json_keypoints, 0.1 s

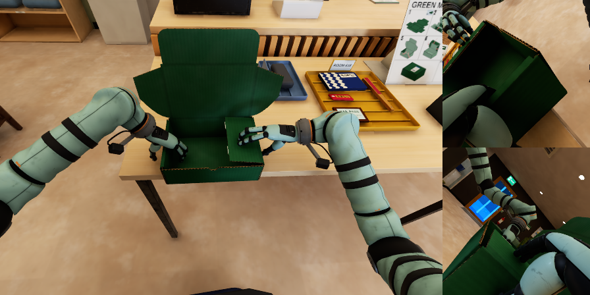R 498 -154 856, 13 58 -81, 17 79 59, 65, tips 13 4 106, 18 81 106, 4 82 105. L 532 80 800, 1 13 -99, 3 99 13, 60, tips 13 -3 104, 18 -76 106, 3 -76 105. Base. Head -8 39. Camera 189 -13 1275, 60 -11 -79, -14 -99 3
{"right": {"points": [482.1, -223.5, 952.9, 490.3, -187.7, 831.0, 504.7, -120.7, 881.2], "thumb": [13.2, 4.3, 106.2], "index": [17.9, 81.3, 106.4], "middle": [3.5, 82.2, 105.3]}, "left": {"points": [530.3, 64.1, 918.7, 533.1, 119.2, 804.9, 530.4, 39.8, 794.6], "thumb": [12.7, -3.2, 104.5], "index": [17.9, -75.7, 105.8], "middle": [2.9, -76.0, 105.4]}, "base": [0.0, 0.0, 0.000], "head": [-0.140, 0.689]}

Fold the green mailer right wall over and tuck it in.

{"right": {"points": [493.5, -206.1, 955.6, 497.1, -187.8, 829.7, 510.3, -114.4, 869.0], "thumb": [12.4, 3.5, 105.3], "index": [17.9, 79.7, 106.5], "middle": [3.6, 81.3, 105.3]}, "left": {"points": [531.3, 63.0, 908.6, 533.6, 122.0, 796.4, 530.8, 41.1, 783.7], "thumb": [12.7, -3.4, 104.4], "index": [17.0, -74.9, 105.9], "middle": [3.9, -80.0, 107.4]}, "head": [-0.138, 0.688]}
